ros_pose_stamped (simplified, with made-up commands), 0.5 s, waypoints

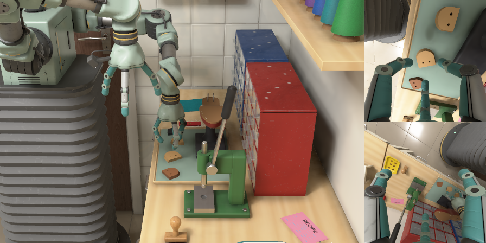R 372 -383 380, 0 0 -100, 0 100 0, 142, tips 0 -82 147, 71 41 147, -71 41 147. L 461 -75 78, 0 0 -100, 66 75 0, 59, tips 0 38 147, 32 -19 147, -32 -19 147. Base. Camera 544 -1474 868, -3 89 -46, 100 3 -1
right_pose: {position: {x: 0.3721, y: -0.3827, z: 0.3803}, orientation: {x: 0.000, y: -1.000, z: -0.001, w: 0.001}}
right_gripper: {position: 0.1421}
right_thumb: {thumb_x: 0.0000, thumb_y: -0.0818, thumb_z: 0.1467}
right_index: {index_x: 0.0707, index_y: 0.0408, index_z: 0.1467}
right_middle: {middle_x: -0.0707, middle_y: 0.0408, middle_z: 0.1467}
left_pose: {position: {x: 0.4608, y: -0.0751, z: 0.0781}, orientation: {x: -0.354, y: -0.935, z: 0.000, w: 0.001}}
left_gripper: {position: 0.0590}
left_thumb: {thumb_x: 0.0000, thumb_y: 0.0378, thumb_z: 0.1468}
left_index: {index_x: 0.0323, index_y: -0.0187, index_z: 0.1468}
left_middle: {middle_x: -0.0324, middle_y: -0.0186, middle_z: 0.1468}
base: {forward: 0.0000, left: 0.0000, turn_left: 0.000}

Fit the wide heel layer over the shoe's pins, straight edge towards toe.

left_pose: {position: {x: 0.4605, y: -0.0754, z: 0.0521}, orientation: {x: -0.275, y: -0.961, z: 0.000, w: 0.000}}
left_gripper: {position: 0.0596}
left_thumb: {thumb_x: 0.0000, thumb_y: 0.0380, thumb_z: 0.1470}
left_index: {index_x: 0.0329, index_y: -0.0192, index_z: 0.1469}
left_middle: {middle_x: -0.0329, middle_y: -0.0191, middle_z: 0.1469}
base: {forward: 0.0000, left: -0.0002, turn_left: 0.000}
